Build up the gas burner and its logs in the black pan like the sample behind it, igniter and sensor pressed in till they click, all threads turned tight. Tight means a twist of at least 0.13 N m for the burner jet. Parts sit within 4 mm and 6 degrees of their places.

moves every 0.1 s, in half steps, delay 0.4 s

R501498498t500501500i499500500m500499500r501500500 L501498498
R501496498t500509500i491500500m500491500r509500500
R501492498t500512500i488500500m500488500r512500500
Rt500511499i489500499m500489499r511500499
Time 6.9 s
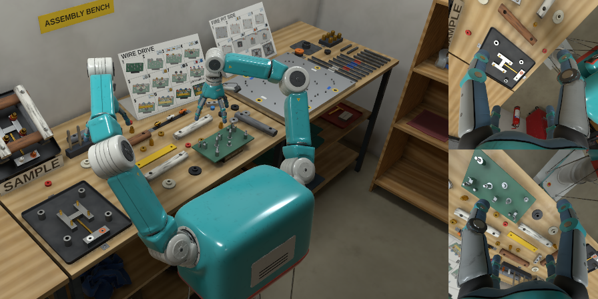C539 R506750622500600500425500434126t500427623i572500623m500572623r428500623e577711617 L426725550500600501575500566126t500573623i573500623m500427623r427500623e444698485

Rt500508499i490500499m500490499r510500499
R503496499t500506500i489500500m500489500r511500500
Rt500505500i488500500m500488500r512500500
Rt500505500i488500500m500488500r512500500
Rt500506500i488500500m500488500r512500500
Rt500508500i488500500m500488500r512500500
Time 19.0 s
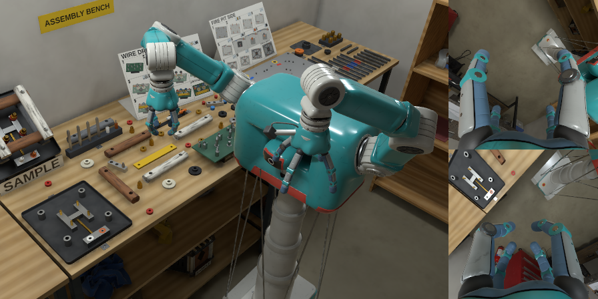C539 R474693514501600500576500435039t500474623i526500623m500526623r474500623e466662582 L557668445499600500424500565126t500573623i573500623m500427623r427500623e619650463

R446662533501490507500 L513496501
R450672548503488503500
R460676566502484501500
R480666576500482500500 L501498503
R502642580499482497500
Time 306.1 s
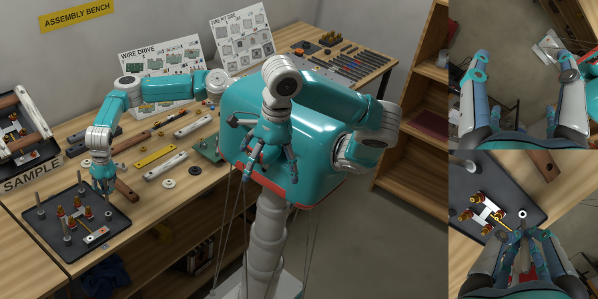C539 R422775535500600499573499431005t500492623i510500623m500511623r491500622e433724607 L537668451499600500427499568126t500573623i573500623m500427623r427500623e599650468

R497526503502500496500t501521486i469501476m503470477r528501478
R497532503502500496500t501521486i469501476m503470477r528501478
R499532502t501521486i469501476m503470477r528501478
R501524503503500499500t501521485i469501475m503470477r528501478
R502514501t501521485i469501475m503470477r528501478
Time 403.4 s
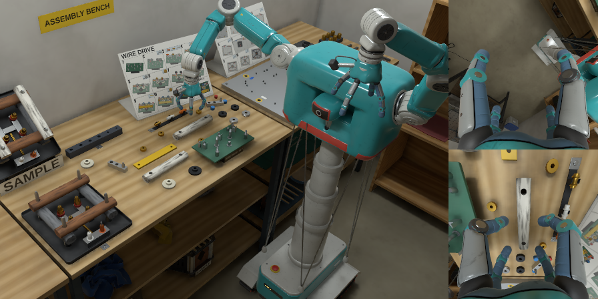C539 R484780673500600500494500600066t500461623i539500623m500540623r461500623e518694727 L602668519499600499427499568126t500573623i573500623m500427623r427500623e662651536

hold
hold
hold
hold
hold
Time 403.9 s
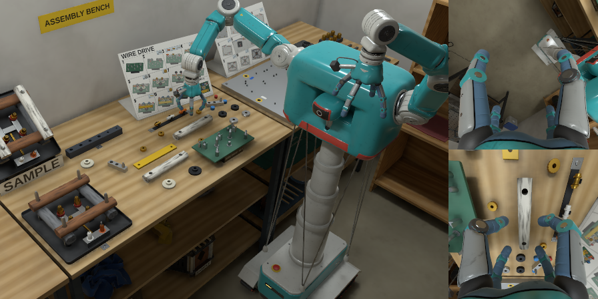C539 R484780672500600500493500600066t500461623i539500623m500540623r461500623e518694727 L602668519499600500427500568126t500573623i573500623m500427623r427500623e664651536

R503512503 B500500500
R500532504
R500552504
R503564508
R503570508
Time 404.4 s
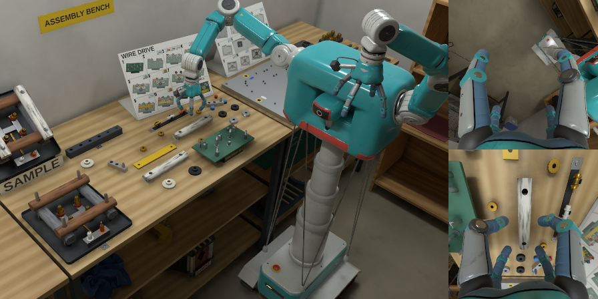C539 R484780672500600500493500600066t500461623i539500623m500540623r461500623e518694727 L602668519499600500427499568126t500573623i573500623m500427623r427500623e664651536

R502568505
R501556503
R501538503
R502526501
R502520501
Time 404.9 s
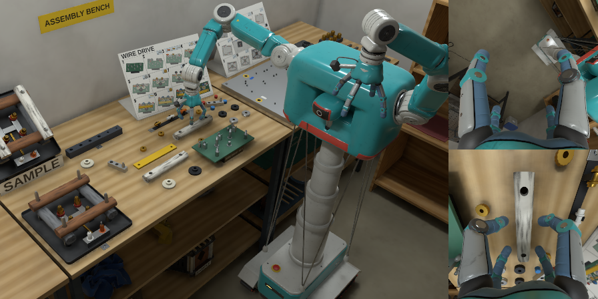C539 R484795673500600500493500600066t500461623i539500623m500540623r461500623e515703727 L602668519499600500427499568126t500573623i573500623m500427623r427500623e664651536

hold
hold
R500498500
hold
Rt500503500i496500500m500496500r504500500
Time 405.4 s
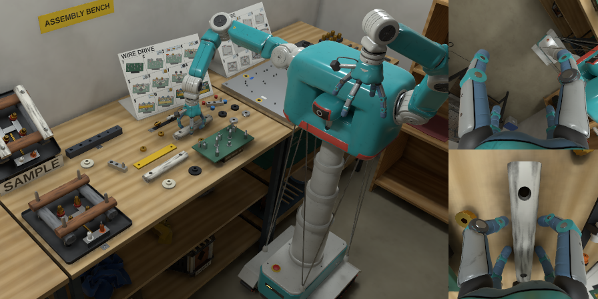C539 R485807673500600500493500600066t500461623i539500623m500540623r461500623e513712726 L602668519499600500427499568126t500573623i573500623m500427623r427500623e664651536

Rt500504500m500495500
Rt500504500i496500500m500495500r504500500
Rt500504500i496500500m500495500r504500500
Rt500504500i496500500m500495500r504500500
Rt500504500i496500500m500499500r504500500
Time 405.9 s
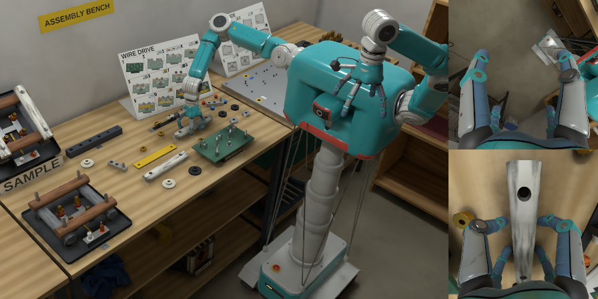C539 R484807673500600500493500600064t500461623i539500623m500539623r461500623e513712726 L602668519499600500427499568126t500573623i573500623m500427623r427500623e664651536

Rt500504501i501500501m500501500r504500501
Rt500503499i494500499m500492498r506500499
Rt500512496i480500494m500478493r518500494
Rt500520492i469500487m500467486r528500487
R502494501t500521491i468500485m500467484r530500485
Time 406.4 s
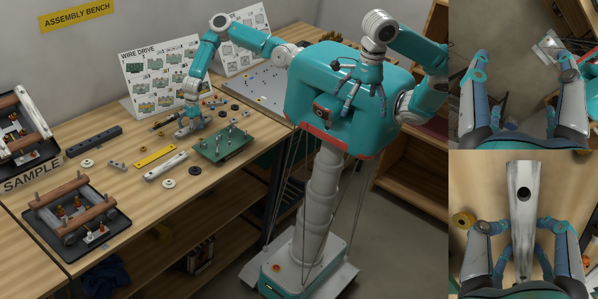C539 R484807673500600500493500600053t500467623i534500623m500534623r467500623e513712726 L602668519499600500427500568126t500573623i573500623m500427623r427500623e664651536

R502478501i470500486m500469485
R500458500r529500486
R500436500
R499420493500496500500
R491424466500478500500
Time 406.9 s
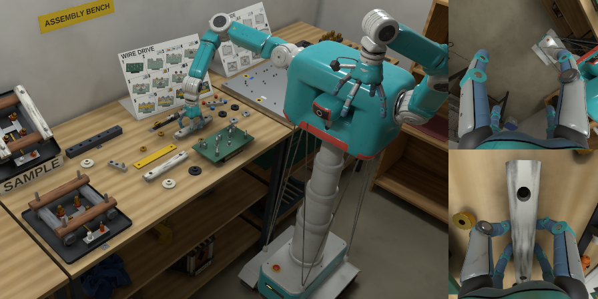C539 R485807673500600500493500600048t500470622i531500622m500531623r470500622e513712726 L602668519499600500427500568126t500573623i573500623m500427623r427500623e664651536

R482434436500456500500
R477446413500442500500
R475452404500434500500
R474454399501430498500
R473456397500430500500
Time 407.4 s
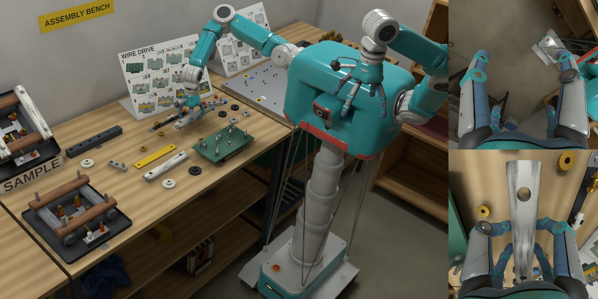C539 R484791670500600500486500599047t500470622i531500622m500531623r470500622e514703726 L602668519499600500427500568126t500573623i573500623m500427623r427500623e664651536

R473460397500430500500
R474462395500428500500
R475462397500428500500
R476464400500430500500
R479466414499440502500
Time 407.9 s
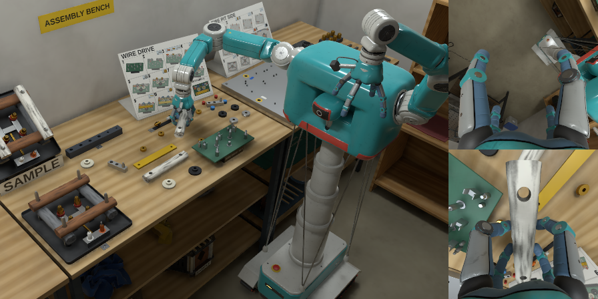C539 R476779644500600500431500572047t500470622i531500622m500531623r470500622e504718711 L602668519499600500427500568126t500573623i573500623m500427623r427500623e664651536

R484472432497450501500
R489478451498464499500
R492484468500476500500
R497490486
R502494496499498502500
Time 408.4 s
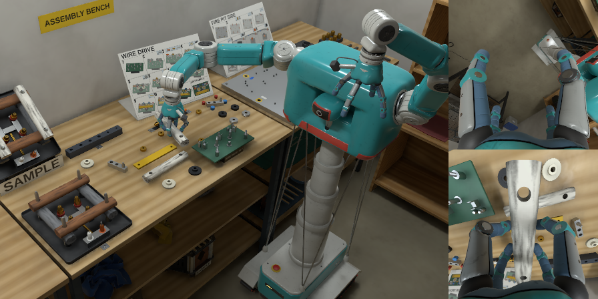C539 R469770616500600500401500515047t500470622i531500622m500531623r470500622e497723683 L602668518499600500427500568126t500573623i573500623m500427623r427500623e664651536

R502494501499500502500
hold
hold
B504500500
B512500500
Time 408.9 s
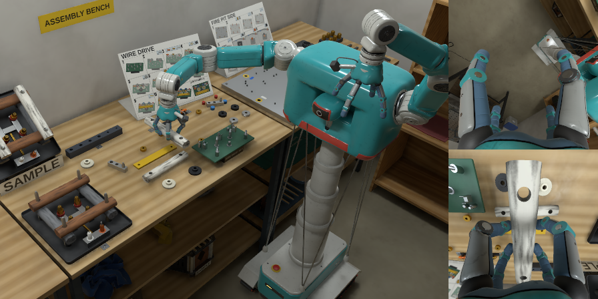C539 R467767608500600500400500495047t500470622i531500622m500531623r470500622e497722674 L602668518499600500427500568126t500573623i573500623m500427623r427500623e664651536

B520500500
B528500500
B535500500
B542500501
B548500501
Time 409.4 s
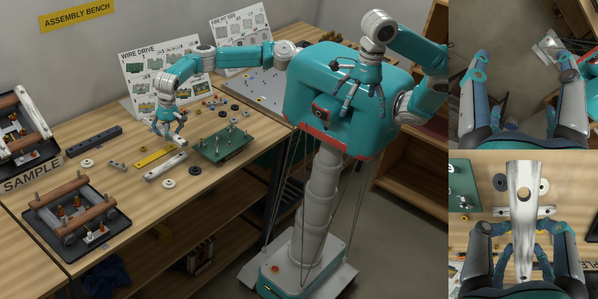C539 R465766606500600499400500495047t500470622i531500622m500531623r470500622e495722672 L600668517499600500427500568126t500573623i573500623m500427623r427500623e662651534

B554500501
Ri470501486r529501487 B560500501
B564500501
B566500502
Ri470501485r529501486 B568500502
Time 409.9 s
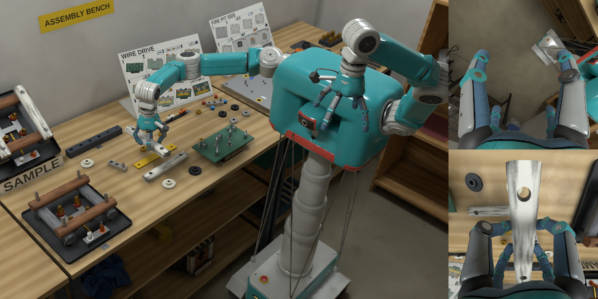C539 R449767589500600499400500495047t500470622i531500622m500531623r470500622e481722657 L585668500499600500427500568126t500573623i573500623m500427623r427500623e648651519

Ri470501485r529501486 B569500501
Ri470501486r529501487 B569500501
Ri470501486r529501487 B567501501
Ri470501486r529501487 B565501501
Ri470501486r529501487 B562501499
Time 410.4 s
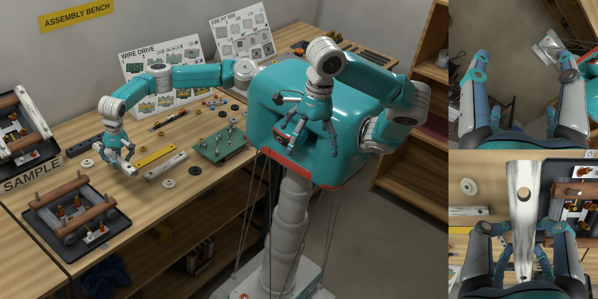C539 R425767561500600500400500495047t500470622i531500622m500531623r470500622e457722630 L560668472499600500426500568126t500573623i573500623m500427623r427500623e624651493

Ri470501486r529501487 B558501498
Ri470501486r529501487 B552500498
Ri470501486r529501487 B547500498
Ri470501485m501469485r529501486 B540500498
Ri470502485m501469485r529502486 B533500498
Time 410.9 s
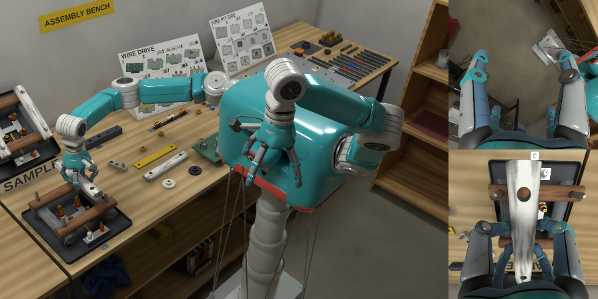C539 R400767533500600500400500494047t500470622i531500622m500531623r470500622e432722602 L536668446499600500426500567126t500573623i573500623m500427623r427500623e600651466

Ri470502486r529502487 B525500498
Ri470502486r529502487 B517500498
Ri470502486r529502487 B509500499
Ri470502485m501469485r529502486
Ri470502485m501469485r529502486
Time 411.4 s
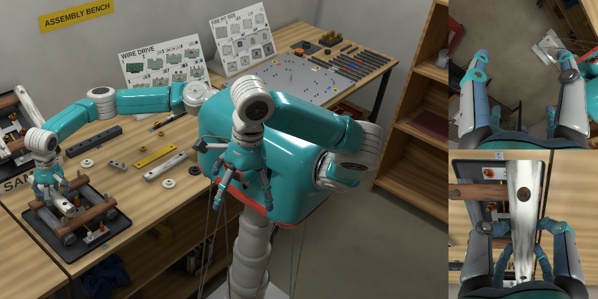C539 R385767517500600500400500494047t500470622i531500622m500531623r470500622e415722584 L521668429499600500426499567126t500573623i573500623m500427623r427500623e584651448

Ri470502486r529502487
Ri470502486r529502487
Ri470502486r529502487
Ri470502485m501469485r529502486
Ri470502485m501469485r529502486
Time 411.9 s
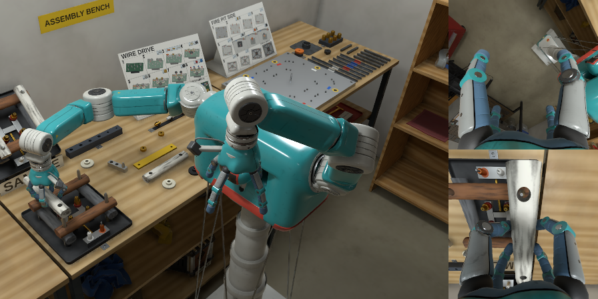C539 R383767515500600499400500495047t500470622i531500622m500531623r470500622e412722581 L519668427499600500426499567126t500573623i573500623m500427623r427500623e580650444

Ri470502486r529502487
Ri470502486r529502487
Ri470502486r529502487 B500500500
R502502505i470502485m501469485r529502486
R501514512i470502485m501469485r529502486
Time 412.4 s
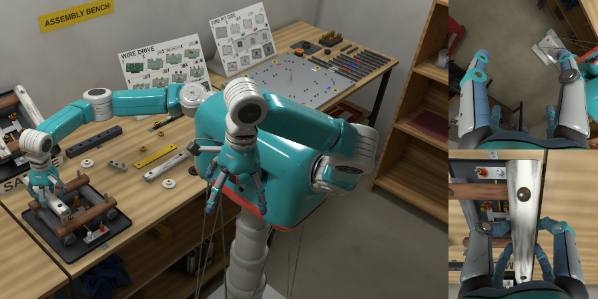C539 R383767515500600500400500495047t500470622i531500622m500531623r470500622e412722581 L518668427499600500426500567126t500573623i573500623m500427623r427500623e580651444

R499524513501502503500i470502486m501469486r529502487
R500528511i470502486m501469486r529502487
R500522504i470502485m501469485r529502486
R501516503i470502485m501469485r529502486
R504514502i470502486m501469486r529502487
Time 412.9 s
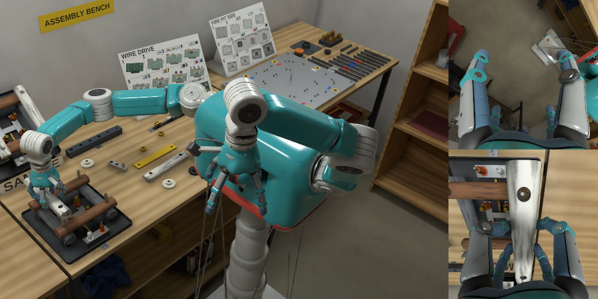C539 R383770516500600500400500495047t500470622i531500622m500531623r470500622e412723582 L518668427499600500426500567126t500573623i573500623m500427623r427500623e580651445

R502514501i470502486m501469486r529502487
R502508501i470502485m501469485r529502486
Ri470502485m501469485r529502486
Ri470502485m501469485r529502486
Ri470502486m501469486r529502487
